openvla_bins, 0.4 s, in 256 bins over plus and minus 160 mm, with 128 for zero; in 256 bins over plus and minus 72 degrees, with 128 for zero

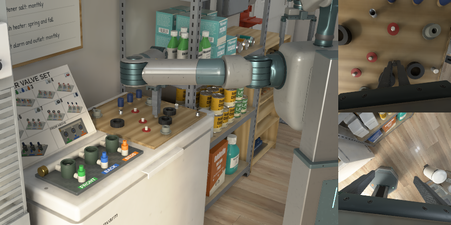R 581 -315 2124, -3 92 39, 97 -6 22, 128. L -57 -5 2043, -3 92 39, 38 -35 86, 15. Base. Camera 1691, 4 -92 -40

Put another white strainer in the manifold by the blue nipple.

128 128 128 128 128 128 255 128 110 120 128 128 128 24 128 128 128
